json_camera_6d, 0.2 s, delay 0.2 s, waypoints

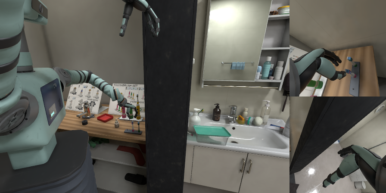R -18 -188 414, 2 95 30, 96 -10 26, 81, tips 13 -10 103, 18 89 104, 3 90 105. L -86 144 976, 8 97 22, -87 18 -46, 26, tips 13 -20 104, 20 -59 105, 5 -59 105. Base. Camera 1406, -3 -95 -30
{"right": {"position": [-0.018, -0.188, 0.414], "rotation": [-0.281, -0.285, 0.916, 0.959, -0.105, 0.262], "gripper": 0.081, "thumb": [0.013, -0.010, 0.103], "index": [0.018, 0.089, 0.104], "middle": [0.003, 0.090, 0.105]}, "left": {"position": [-0.086, 0.144, 0.976], "rotation": [0.485, 0.153, -0.861, -0.870, 0.178, -0.459], "gripper": 0.026, "thumb": [0.013, -0.020, 0.104], "index": [0.020, -0.059, 0.105], "middle": [0.005, -0.059, 0.105]}, "base": [0.000, 0.000, 0.000]}

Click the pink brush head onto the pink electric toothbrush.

{"right": {"position": [-0.018, -0.188, 0.414], "rotation": [-0.281, -0.286, 0.916, 0.959, -0.108, 0.261], "gripper": 0.081, "thumb": [0.013, -0.010, 0.103], "index": [0.018, 0.089, 0.104], "middle": [0.003, 0.090, 0.105]}, "left": {"position": [-0.086, 0.151, 0.977], "rotation": [0.486, 0.147, -0.861, -0.870, 0.167, -0.463], "gripper": 0.027, "thumb": [0.013, -0.020, 0.104], "index": [0.020, -0.059, 0.105], "middle": [0.005, -0.059, 0.105]}, "base": [0.000, 0.000, -0.001]}
